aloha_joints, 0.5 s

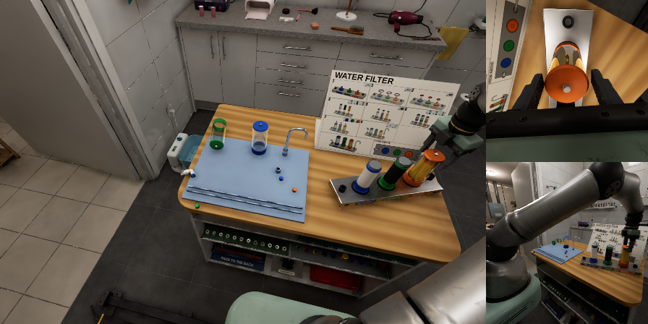R joints 53 57 51 67 -42 75 -124, 613 -305 153, 0 0 -100, -88 -47 0, 67. Torso joints 505. Base. Camera 8 166 713, 63 14 -77, 22 -98 0
[0.930, 0.989, 0.896, 1.166, -0.741, 1.301, -2.157, 0.61, 0.505, 0.000, 0.000, 0.000]

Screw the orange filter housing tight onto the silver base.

[0.965, 1.031, 0.995, 1.165, -0.829, 1.341, -2.836, 0.61, 0.506, 0.000, 0.000, 0.000]
